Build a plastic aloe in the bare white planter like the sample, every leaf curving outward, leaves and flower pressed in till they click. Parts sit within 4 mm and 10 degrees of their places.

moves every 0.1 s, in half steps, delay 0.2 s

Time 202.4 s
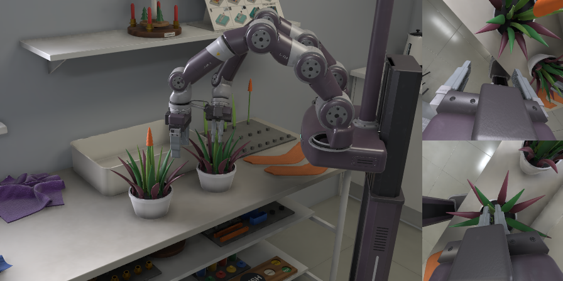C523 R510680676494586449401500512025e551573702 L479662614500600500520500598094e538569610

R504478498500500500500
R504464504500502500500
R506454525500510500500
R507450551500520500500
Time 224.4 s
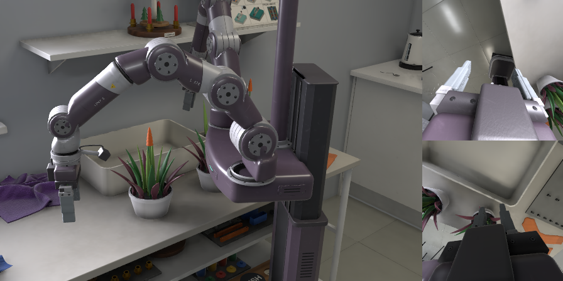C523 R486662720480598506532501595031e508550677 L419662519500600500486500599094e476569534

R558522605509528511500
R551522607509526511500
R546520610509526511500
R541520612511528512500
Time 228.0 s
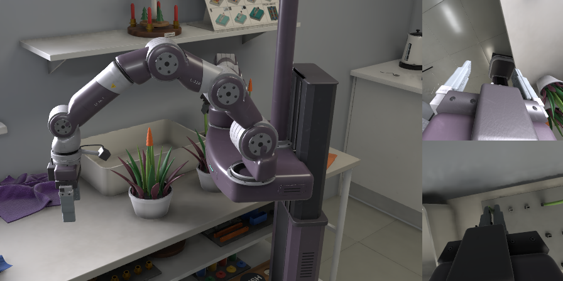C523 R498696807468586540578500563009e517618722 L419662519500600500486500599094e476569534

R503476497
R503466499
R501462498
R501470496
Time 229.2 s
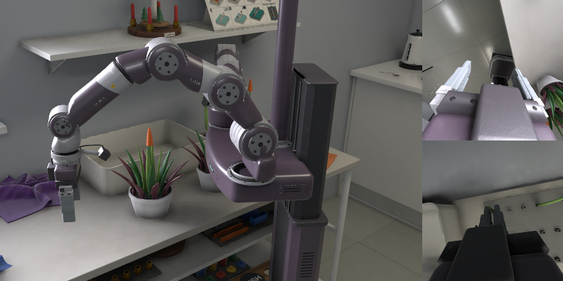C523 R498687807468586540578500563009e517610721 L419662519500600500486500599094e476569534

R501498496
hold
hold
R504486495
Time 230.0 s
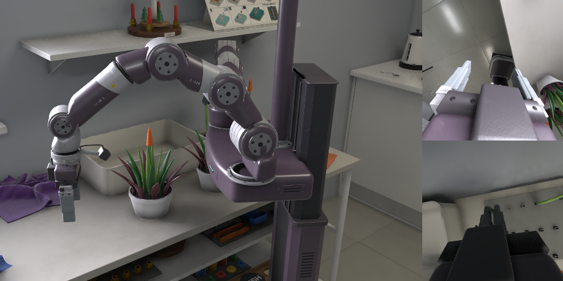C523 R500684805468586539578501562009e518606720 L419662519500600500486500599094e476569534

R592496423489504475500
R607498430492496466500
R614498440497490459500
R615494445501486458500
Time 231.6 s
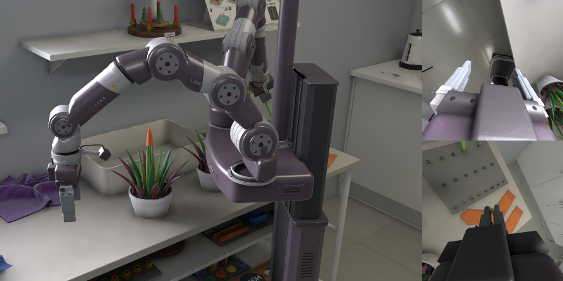C523 R558658751523574564586454523009e534555683 L419662519500600500486500599094e476569534

R480440491531532514500
R506454481529550522500
R525468468527564528500
R531480457524568531500
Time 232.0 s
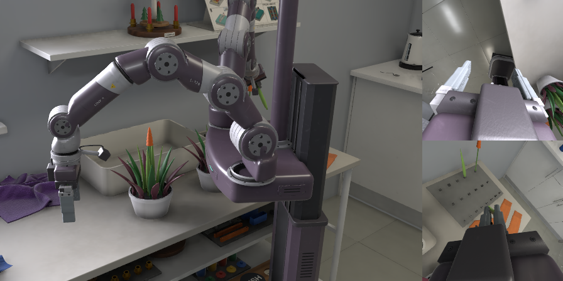C523 R552646749530561573590457498009e528551676 L419662519500600500486500599094e476569534

R530488447520570530500e480494477
R525496437517572531500e480494477
R517502428515572530500
R507510420512572529500
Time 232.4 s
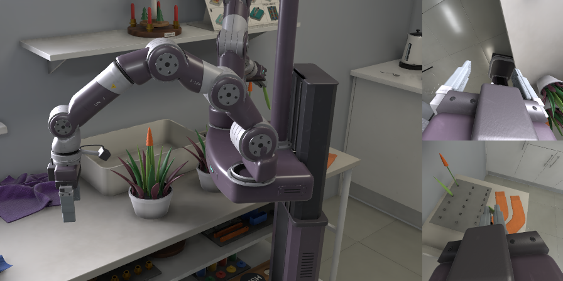C523 R559643737554559559580486441009e522548670 L419662519500600500486500599094e476569534

R496516415509572530500
R484522408507570530500
R472528407505566529500
R457530406501564530500
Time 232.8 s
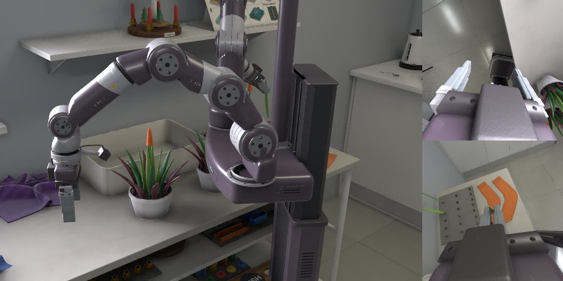C523 R558646718565569532539506408009e519546666 L419662519500600500486500599094e476569534

R446530409496564530500
R434528411495560530500
R422524418493550527500
R412514429489528520500
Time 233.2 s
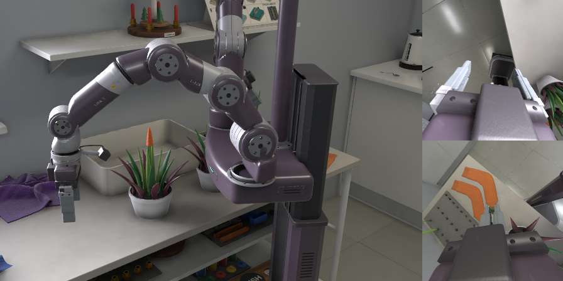C523 R548651701559580506497510401009e517545664 L419662519500600500486500599094e476569534

R409508445486504512500
R419514463488490505500
R435528479491484501500
R456550488
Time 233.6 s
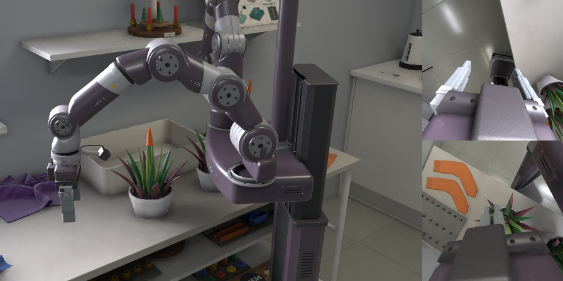C523 R527655686551586492483501401009e510545661 L419662519500600500486500599094e476569534

R471568493499496502500 L502498501
R486560498
R496540499
R503520499
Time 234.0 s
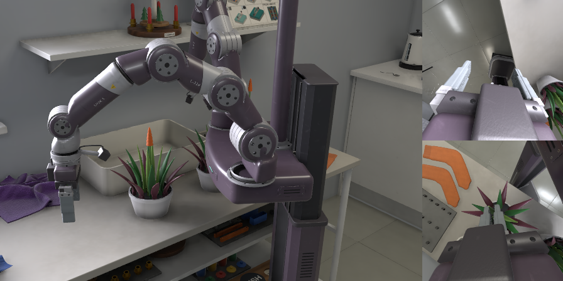C523 R520666684552585493488499401011e502550669 L418662519500600500486500599094e476569534

R503506499
hold
hold
R503500499
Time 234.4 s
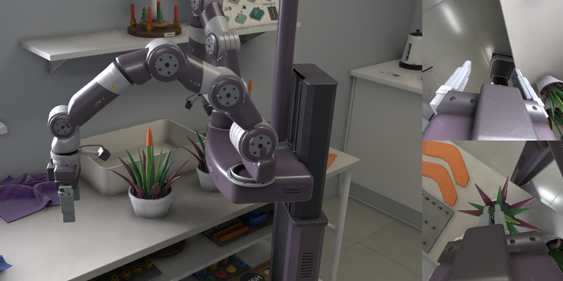C523 R520669684551586493488499401012e498553674 L419662519500600500486500599094e476569534

hold
R503500499
R504508495
R504518489
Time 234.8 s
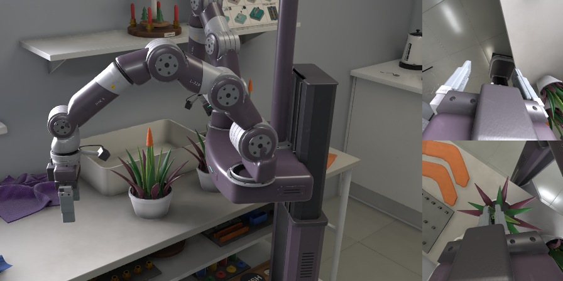C523 R520670684551586493488499401013e498553674 L418662519500600500486500599094e476569534

R504526489e490520511 Le500498500
R502528492499500502500e492524512 Le500496500
R501522496e495520509 Le500496500
R503514499e496514507 Le498496499
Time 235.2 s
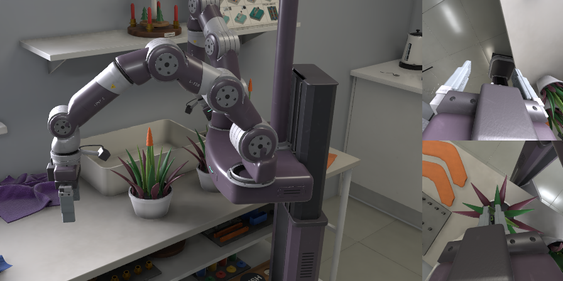C523 R520675682551586493488499401013e496558677 L419662519500600500486500599094e476569534

R503512499e496510507
R503510499
R502508501
R502506501
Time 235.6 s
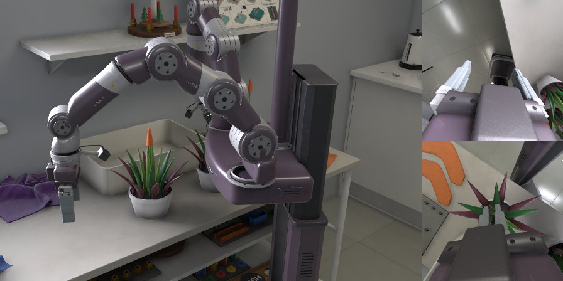C523 R520678682550586493488499401013e495560679 L418662519500600500486500599094e476569534

hold
hold
hold
hold
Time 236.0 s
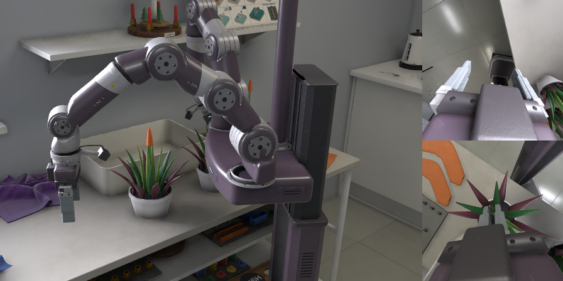C523 R520679682550586493488499401013e494561680 L418662519500600500486500599094e476569534

hold
R504500501
hold
hold
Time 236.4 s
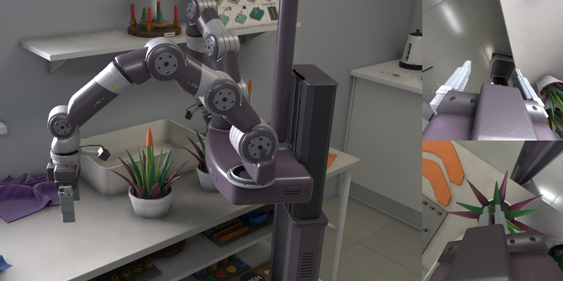C523 R520679683550586493488499401013e494561680 L418662519500600500486500599094e476569534

hold
R503504499e489504515 Le494490498
R503512499
R502516501
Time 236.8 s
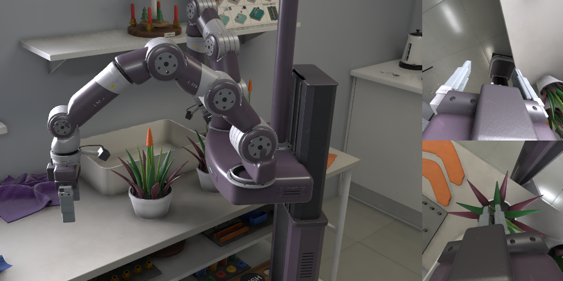C523 R520680683550586493488499401013e494562681 L419662519500600500486500599094e475568534

R501516498
hold
R500516500
hold
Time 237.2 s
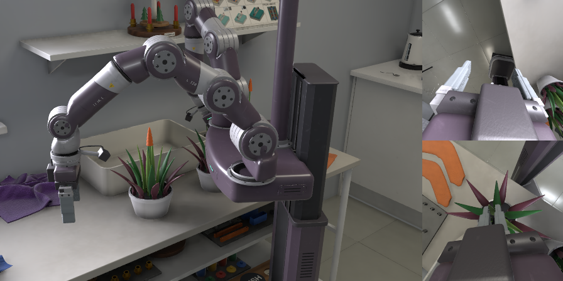C523 R520680682552585494488500401013e492563683 L419662519500600500486500599094e475567534

hold
R502508501
R502502501499500504512
R502500501
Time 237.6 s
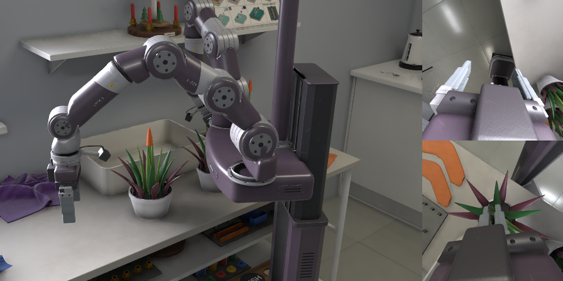C523 R520680683551585493488499401013e492563682 L419662519500600500486500599094e475567534

R503500499
hold
R503494499
R503482499
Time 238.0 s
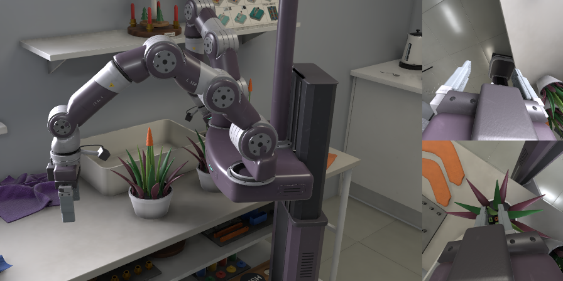C523 R520681683551586493488499401025e493563682 L418662519500600500486500599094e475567534

R503464499e521468467
R502438501e539450439
R502422501e551446420 Le502500501
R499434510503500503500
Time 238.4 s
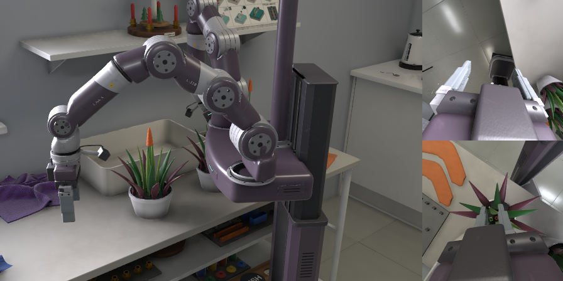C523 R520673683550586493488499401025e498556675 L418662519500600500486500599094e475568534

R494454525509496505500
R495472559514478502500
R500482590519458500500
R501482601519442494500
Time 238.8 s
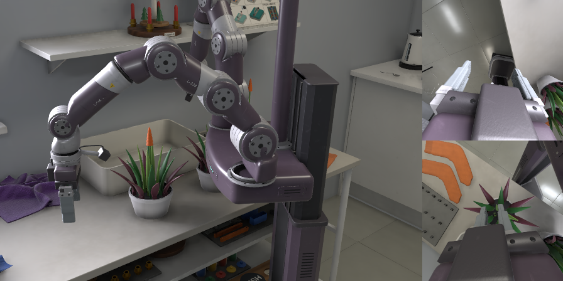C523 R519663687548588500492504400025e504550665 L419662519500600500486500599094e475568534

R498476604519432487500
R490472602518428485500
R480472594516426482500
R465472588514424482500
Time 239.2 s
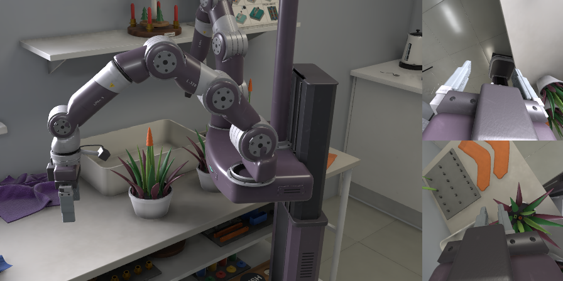C523 R518658712545582536542516411025e506549663 L418662519500600500486500599094e475568534

R451474579513422481500
R442476567511422478500
R436478555509424478500
R429482542507422477500
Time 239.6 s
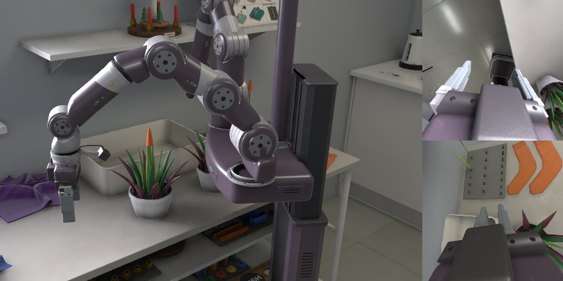C523 R510653727530573561582513444025e507550663 L418662519500600500486500599094e475568534

R427486531506422477500e503500505
R425492518506422477500e503500505
R427498506504422476500
R430506494502424473500
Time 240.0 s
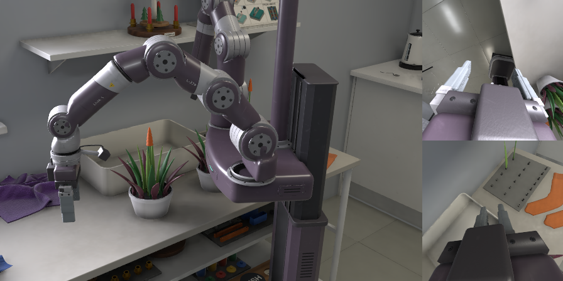C523 R493650737499566575600495505025e507551664 L418662519500600500486500599094e475567534

R440510485500428473500e499504508
R459522476493440475500e500502513
R484536472485454476504e499504516
R522558465469480479500e501506523
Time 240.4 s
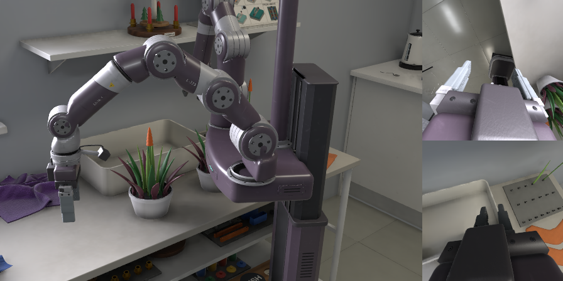C523 R480653734476570567581477553025e508552665 L418662519500600500486500599094e475567534

R550568462456502479504e500510532
R548550469463506484500e500506525
R528524480477504493500e501500517 Le500500500
R518512485485504495500e499498515 Le500502500
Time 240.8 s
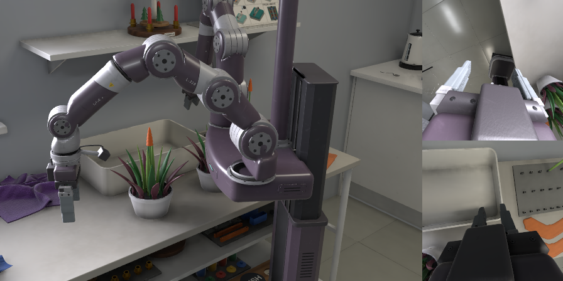C523 R486665727483587546574481564033e508554670 L418662519500600500486500599094e475567534

R514508488487504496500
R514508488487502496500
R516510489487502496500
R516506490487504496500
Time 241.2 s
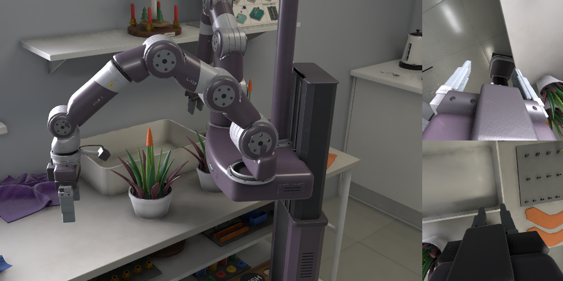C523 R489667724487592536575486564033e507553674 L418662519500600500486500599094e475567534

R516506489487504496500
R521510488489502494500
R521510488489502494500
R521510480478504495500
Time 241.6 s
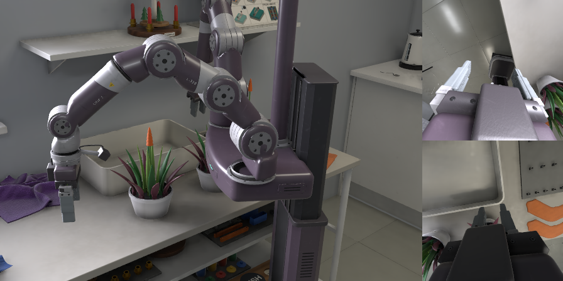C523 R493670722492596528576488564033e507552677 L418662519500600500486500599094e475567534

R531508464463506490500
R533502464461506490500
R524496485473506491500
R515496501487504496500
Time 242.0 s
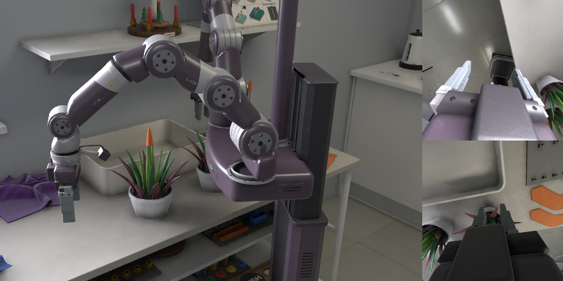C523 R498671716498600506578498562033e507553681 L418662519500600500486500599094e475567534

hold
hold
hold
B498499499
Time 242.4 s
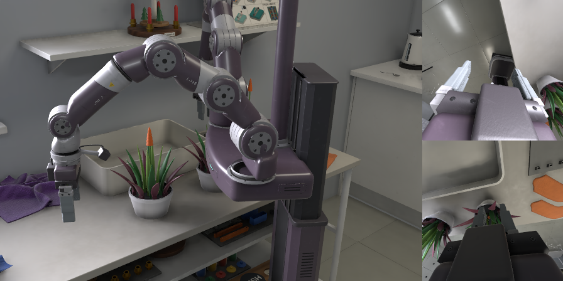C523 R499671716500600500579500561033e508554683 L418662519500600500486500599094e475567534

B490495496
B479488491
B468482487
B459478483
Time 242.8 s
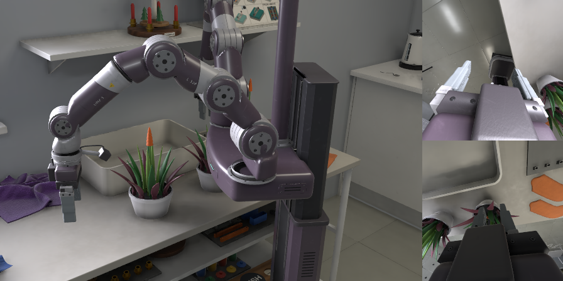C523 R504671718501600500580499560033e513554686 L420663523500600500487500599094e478567538

B452474479
B448472477
B445471477
B446472478
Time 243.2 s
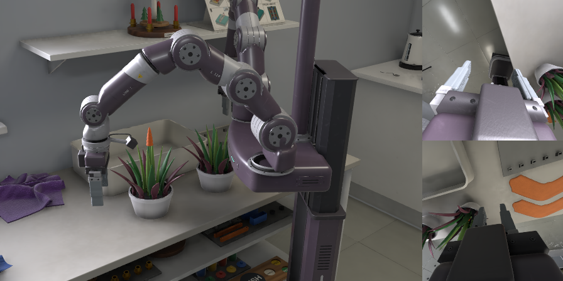C523 R532671735500600500584500555033e538554701 L436662545500600500493500600094e494567555

B449473479
B454476480
B463480484
B473485488
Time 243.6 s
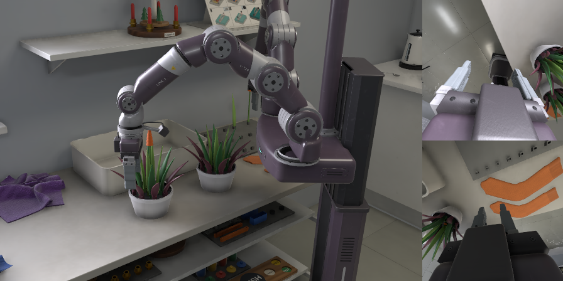C523 R562671750500600500587500549033e565554715 L454662566500600500500500600094e512567573

B484491493
hold
hold
hold
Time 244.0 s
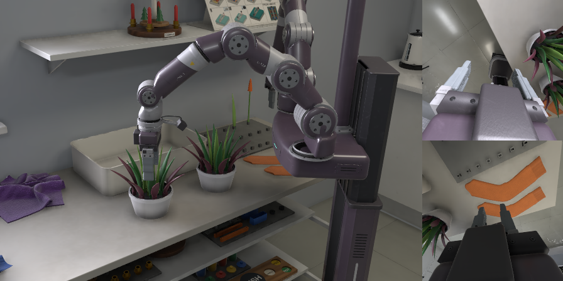C523 R573671755500600500588500547033e575554720 L461661574500600500502500600094e518567579

hold
hold
hold
hold
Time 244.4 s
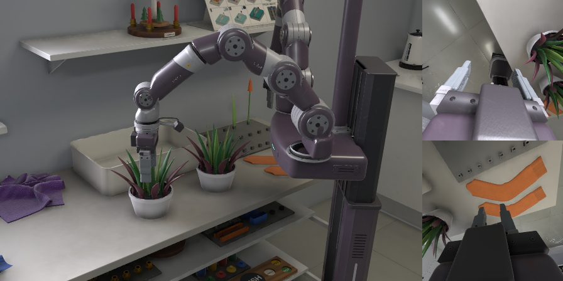C523 R572671754500600500588500547033e575554720 L460662573500600500502500600094e518567579

hold
hold
hold
R502482498
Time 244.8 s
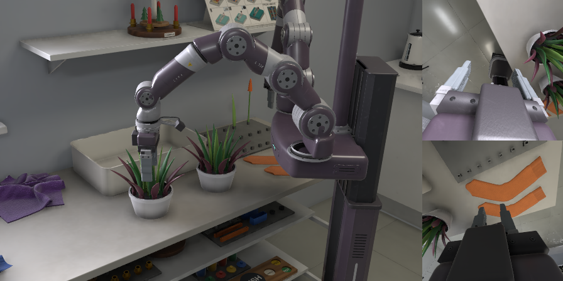C523 R572671755500600500588500547033e575554720 L460662573500600500502500600094e518567579

R502466502
R497458520504498503500
R491462545508498503500
R482484578513496508500
